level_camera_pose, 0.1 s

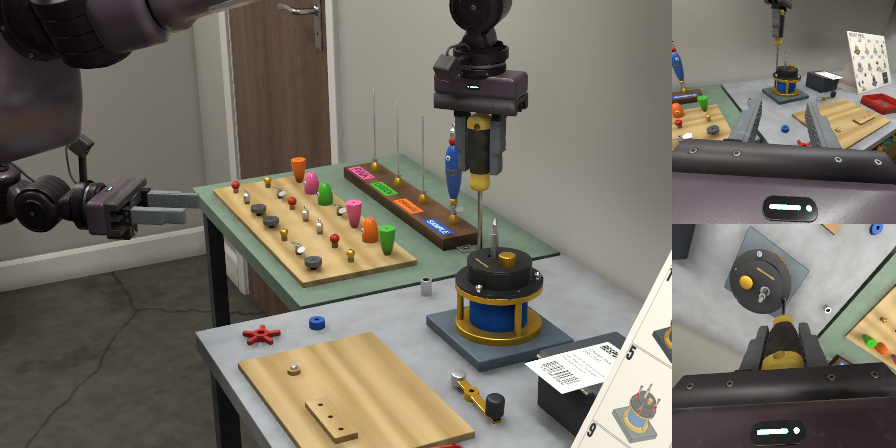R 171 461 1385, 0 100 0, -87 1 50, 33. L -229 531 1443, 98 -1 -20, -20 0 -98, 49. Base. Camera 693, -1 36 93, 100 4 0
R543615596500600500413501550033 L443633611598499480480500402049 B500500500

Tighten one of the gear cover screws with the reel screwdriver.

R543616596500600500423500563000
